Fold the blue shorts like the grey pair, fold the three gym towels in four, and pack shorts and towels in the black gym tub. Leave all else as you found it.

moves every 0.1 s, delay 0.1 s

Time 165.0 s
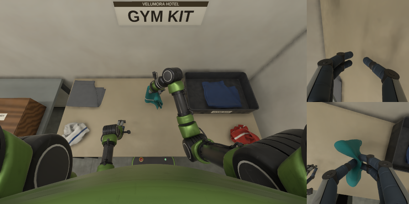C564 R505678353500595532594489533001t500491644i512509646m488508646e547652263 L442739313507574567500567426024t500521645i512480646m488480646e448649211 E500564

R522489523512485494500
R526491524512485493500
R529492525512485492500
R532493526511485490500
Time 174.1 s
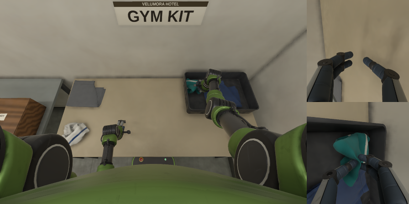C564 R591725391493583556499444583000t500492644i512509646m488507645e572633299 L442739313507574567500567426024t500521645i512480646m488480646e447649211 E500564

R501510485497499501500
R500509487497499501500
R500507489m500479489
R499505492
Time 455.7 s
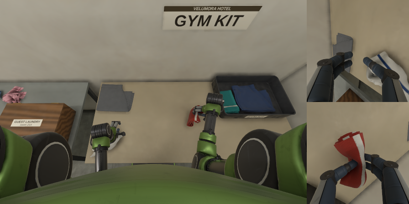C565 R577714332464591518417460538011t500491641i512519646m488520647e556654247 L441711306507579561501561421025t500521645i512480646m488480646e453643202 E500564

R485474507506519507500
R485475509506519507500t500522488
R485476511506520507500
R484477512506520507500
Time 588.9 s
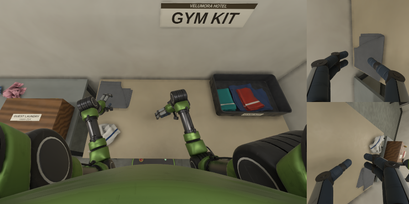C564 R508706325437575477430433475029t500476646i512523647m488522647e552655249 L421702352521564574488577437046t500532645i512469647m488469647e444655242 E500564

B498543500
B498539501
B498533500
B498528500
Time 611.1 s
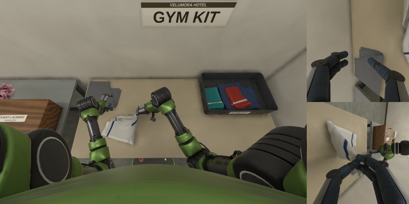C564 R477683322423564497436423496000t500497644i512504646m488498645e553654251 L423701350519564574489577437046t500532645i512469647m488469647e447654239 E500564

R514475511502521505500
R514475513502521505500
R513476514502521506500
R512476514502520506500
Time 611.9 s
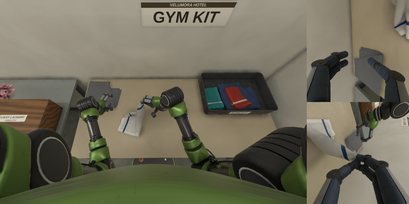C564 R486666333424554537450416521000t500498644i512504646m488498645e556654245 L423701350519564574489577437046t500532645i512469647m488469647e447654240 E500564

R504477516502520506500t500527481
R503477516502521506500
R502478517503521505500
R500478517505521503500
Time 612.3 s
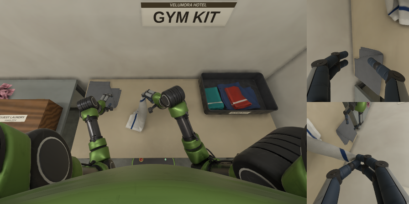C564 R488659339433549556462413531000t500498644i512504646m488498645e556654245 L423701350519564574489577437046t500532645i512469647m488469647e447654240 E500564

R499478517507520502500
R499478518507520502500
R499478518507520502500
R498478519507520502500
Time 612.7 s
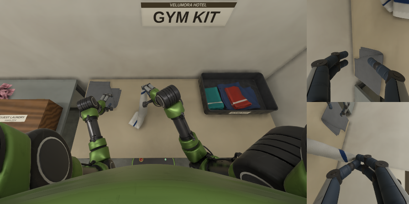C564 R488651346447542574473409533000t500498644i512504646m488498645e554654248 L423701350519564574489577437046t500532645i512469647m488469647e447654240 E500564

R498479520507520502500
R497479520507521502500
R497479521507521502500
R497479521507521502500
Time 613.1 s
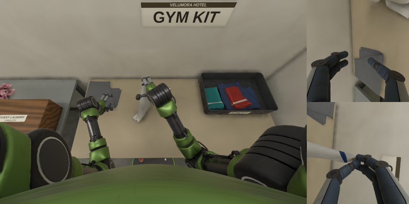C564 R487644354466535587483406531000t500498644i512504646m488497645e550654254 L423701350519564574489577437046t500532645i512469647m488469647e447654240 E500564

R497480522506520502500
R496480522506520502500
R495480522506519502500
R495482520506518501500
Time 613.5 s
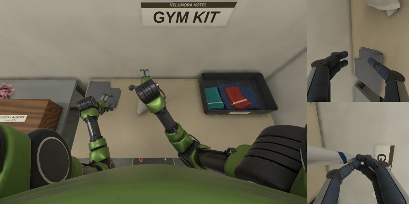C564 R487638361485528595491404527000t500498643i512504646m488497645e542652261 L423701350519564574489577437046t500532645i512469647m488469647e447654239 E500564

R496484519506516501500
R496486517505515501500
R496487516505513501500
R497488514504512501500
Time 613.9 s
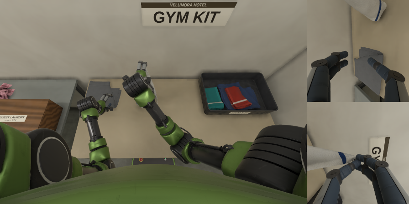C564 R485631369507521598499402521000t500499643i512504646m488497644e533649268 L423701350519564574489577437046t500532645i512469647m488469647e447654239 E500564

R497490512503510501500
R498491510503508501500
R498493508502507501500
R499494506502505501500
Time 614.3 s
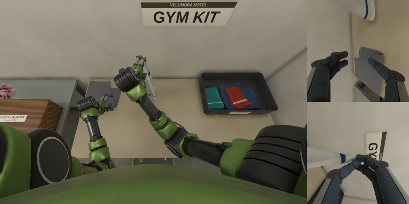C564 R484628374519517597502401517000t500499643i512504646m488497644e527646273 L423701350519564574489577437046t500532645i512469647m488469647e447654239 E500564

hold
hold
R501499499
hold
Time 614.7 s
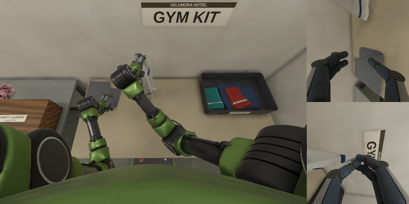C564 R483626376524516596504401515000t500499643i512504646m488497644e525645275 L423701350519564574489577437046t500532645i512469647m488469647e448654239 E500564

hold
hold
hold
R501499499500501500500
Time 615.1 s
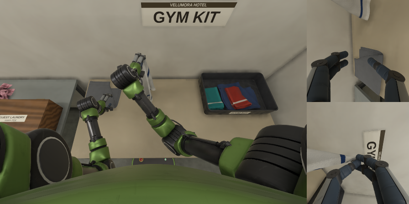C564 R483626376524516596504401515000t500499643i512504646m488497644e525645275 L423701350519564574489577437046t500532645i512469647m488469647e447654239 E500564

hold
hold
hold
hold
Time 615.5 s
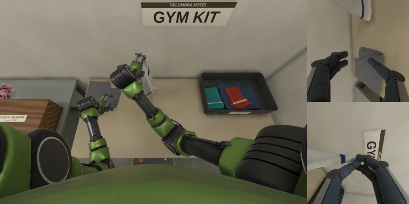C564 R483626376524516596504401515000t500499643i512504646m488497644e525645275 L423701350519564574489577437046t500532645i512469647m488469647e447654239 E500564

hold
hold
hold
hold
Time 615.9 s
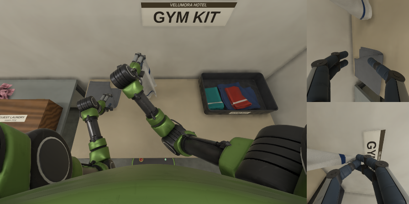C564 R483626376524516596504401515000t500499643i512504646m488497644e525645275 L423701350519564574489577437046t500532645i512469647m488469647e447654239 E500564

hold
hold
hold
hold
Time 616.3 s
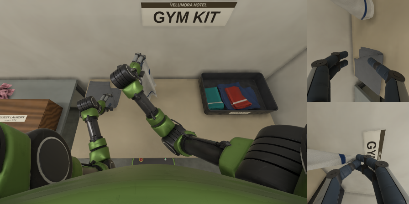C564 R483626376524516596504401515000t500499643i512504646m488497644e525645275 L423701350519564574489577437046t500532645i512469647m488469647e447654239 E500564

hold
hold
hold
hold
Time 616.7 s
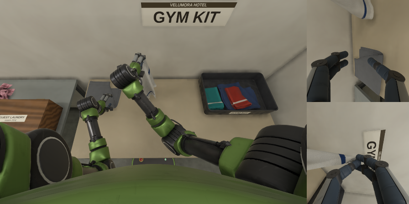C564 R483626376524516596504401515000t500499643i512504646m488497644e525645275 L423701350519564574489577437046t500532645i512469647m488469647e447654239 E500564

hold
hold
L502500498500499498500t500499500i500501500m500501500
L503501497500499496500t500491498i500507499m500507499
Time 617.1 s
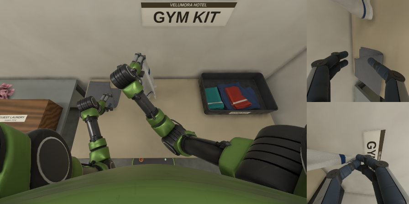C564 R483626376524516596504401515000t500499643i512504646m488497644e525645275 L423701350519564574489577437046t500532645i512469647m488469647e447654239 E500564

L504503495500498493500t500497500i500503500m500503500
L506503493500497491500t500489497i500509498m500508498
L507505492499496488500t500502501i500499500m500499500
L509506491499495486500i500499500
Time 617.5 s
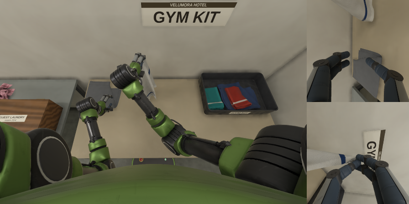C564 R483626376524516596504401515000t500499643i512504646m488497644e525645275 L424702349522563575496577437036t500526645i512473646m488474646e448654239 E500564

L510507490499495483500m500497501
L512508489500494482500
L512508489500493481500
L513508489499493480500
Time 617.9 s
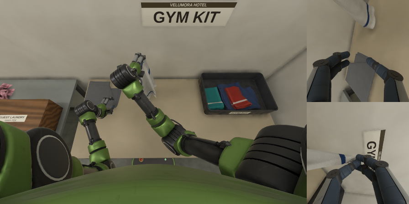C564 R483626376524516596504401515000t500499643i512504646m488497644e525645275 L427704346529558576514576436039t500529645i512473646m488473646e449654238 E500564

L513508490499494480500
L513508491499494480500
L514508492499494480500
L514508492499493480500
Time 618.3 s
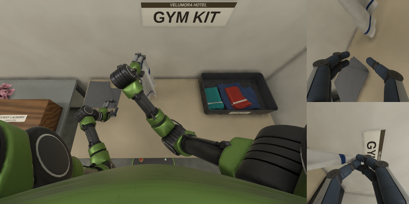C564 R483626376524516596504401515000t500499643i512504646m488497644e525645275 L431707343535552578534570437039t500529646i512473646m488472646e450654237 E500564

L514508492499493480500
L514508493500494481500
L515508493500494481500
L516508494500494481500
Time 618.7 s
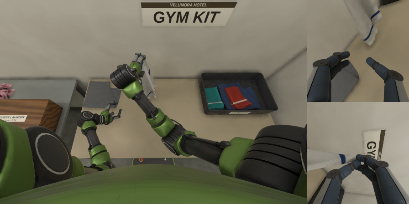C564 R483626376524516596504401515000t500499643i512504646m488497644e525645275 L436710340540543581557557441039t500529646i512473646m488472646e451654237 E500564

L516508494499493480500
L516507494499493480500
L517507494499494480500
L517507494499494480500
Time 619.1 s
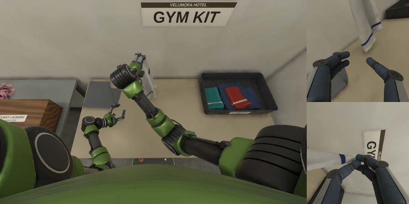C564 R483626376524516596504401515000t500499643i512504646m488497644e525645275 L442713339543534584573542446039t500529646i512473646m488472646e451653237 E500564

L518507495499494480500
L518507495499494481500
L517507496500494482500
L516506496500494483500
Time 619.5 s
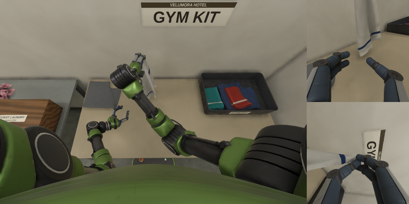C564 R483626376524516596504401515000t500499643i512504646m488497644e525645275 L447715338543524587585522452039t500529646i512473646m488472646e451654237 E500564

L514505497500495485500
L512503498499496488500
L510503498499497491500
L507502499500498493500
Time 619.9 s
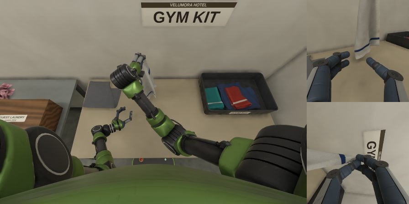C564 R483626376524516596504401515000t500499643i512504646m488497644e525645275 L452717337541516590590506457039t500529646i512473646m488472646e450654237 E500564

L505501499
hold
hold
L501499498500500500500
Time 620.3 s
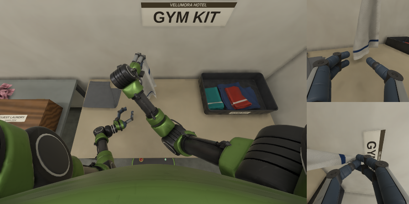C564 R483626376524516596504401515000t500499643i512504646m488497644e525645275 L454718337541514590591500459039t500529646i512473646m488472646e450654238 E500564

hold
hold
R500499500501501500500 L505499500499498500500
R498498502501503500500 L510499501499497500500
R495497506502507500500 L517499502498495501500
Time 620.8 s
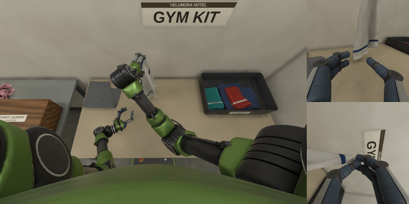C564 R483626376525516596504401515000t500499643i512504646m488497644e525645275 L454718337540514590591500459039t500529646i512473646m488472646e450654237 E500564

R493496509502510499500 L522498502497494501500
R491496511503512499500 L526498504496492501500
R490495511503512499500 L528497505496491501500
R490495511503513499500 L529497507496490502500
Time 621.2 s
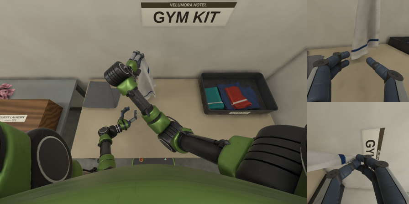C564 R481625379534513593504401513000t500499643i512504646m488497644e520641279 L460717338534518592594500466039t500529646i512473646m488472646e451653231 E500564

R490496512503513499500 L529497507496490502500
R491496512503514499500 L528497509496490501500
R491497512503513499500 L527498509496491501500
R491497511502513499500 L526498511496491500500
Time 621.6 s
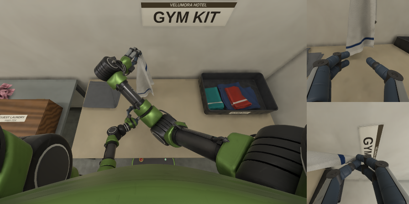C564 R478624383547510588505400509000t500499643i512504646m488497644e512635284 L469717341524522595597500476039t500529646i512473646m488472646e447652224 E500564

R492497511502513499500 L526498513497492500500
R492497510501514499500 L525497515497492500500
R493497510501514499500 L524497516497492501500
R493497510501513499500 L522497516497492501500
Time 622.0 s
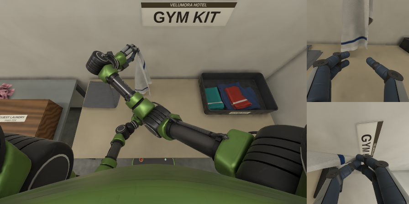C564 R474624387562506578504400505000t500499643i512504646m488497644e504626291 L478716346512527595599499488039t500529646i512473646m488472646e441652226 E500564

R495497508502512499500 L520498515497493501500
R496498506502509499500 L516498513498495500500
R498498503501507499500 L512498509499496500500
L508498504
